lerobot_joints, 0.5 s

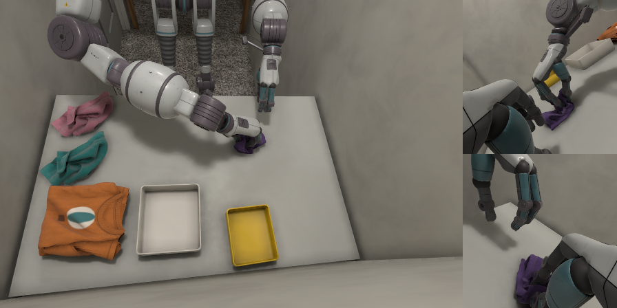R joints 57 18 -65 84 73 -54 -38, 620 170 33, 1 13 -99, 6 99 13, 3, tips 21 42 154, 32 65 155, 6 66 154. L joints -11 19 2 133 12 -50 8, 488 250 74, 37 -3 -93, -92 10 -37, 42, tips 21 -27 153, 30 -89 155, 6 -89 155. Torso joints 549. Base. Camera 1018 -44 822, -40 18 -90, 15 98 13
{"right_j1.pos": 57.0, "right_j2.pos": 17.9, "right_j3.pos": -65.4, "right_j4.pos": 84.3, "right_j5.pos": 73.2, "right_j6.pos": -54.4, "right_j7.pos": -38.0, "right_grip.pos": 3, "right_thumb_x.pos": 21.0, "right_thumb_y.pos": 41.8, "right_thumb_z.pos": 153.5, "right_index_x.pos": 32.0, "right_index_y.pos": 64.9, "right_index_z.pos": 154.9, "right_middle_x.pos": 5.7, "right_middle_y.pos": 65.7, "right_middle_z.pos": 154.1, "left_j1.pos": -11.5, "left_j2.pos": 19.3, "left_j3.pos": 1.8, "left_j4.pos": 132.7, "left_j5.pos": 12.4, "left_j6.pos": -49.5, "left_j7.pos": 7.5, "left_grip.pos": 35, "left_thumb_x.pos": 21.2, "left_thumb_y.pos": -27.1, "left_thumb_z.pos": 153.3, "left_index_x.pos": 29.8, "left_index_y.pos": -89.0, "left_index_z.pos": 154.9, "left_middle_x.pos": 5.8, "left_middle_y.pos": -89.1, "left_middle_z.pos": 154.8, "t1.pos": 548.9, "forward.pos": 0.0, "left.pos": 0.0, "turn_left.pos": 0.0}

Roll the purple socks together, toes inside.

{"right_j1.pos": 62.3, "right_j2.pos": 14.9, "right_j3.pos": -69.8, "right_j4.pos": 83.5, "right_j5.pos": 67.4, "right_j6.pos": -62.5, "right_j7.pos": -29.6, "right_grip.pos": 0, "right_thumb_x.pos": 24.0, "right_thumb_y.pos": 71.8, "right_thumb_z.pos": 142.5, "right_index_x.pos": 28.9, "right_index_y.pos": 46.1, "right_index_z.pos": 146.2, "right_middle_x.pos": 6.4, "right_middle_y.pos": 56.6, "right_middle_z.pos": 149.6, "left_j1.pos": -11.5, "left_j2.pos": 19.3, "left_j3.pos": 1.8, "left_j4.pos": 132.6, "left_j5.pos": 12.4, "left_j6.pos": -49.5, "left_j7.pos": 7.5, "left_grip.pos": 35, "left_thumb_x.pos": 21.2, "left_thumb_y.pos": -27.2, "left_thumb_z.pos": 153.2, "left_index_x.pos": 29.8, "left_index_y.pos": -89.0, "left_index_z.pos": 154.9, "left_middle_x.pos": 5.8, "left_middle_y.pos": -89.1, "left_middle_z.pos": 154.8, "t1.pos": 549.1, "forward.pos": 0.2, "left.pos": 0.0, "turn_left.pos": 0.0}
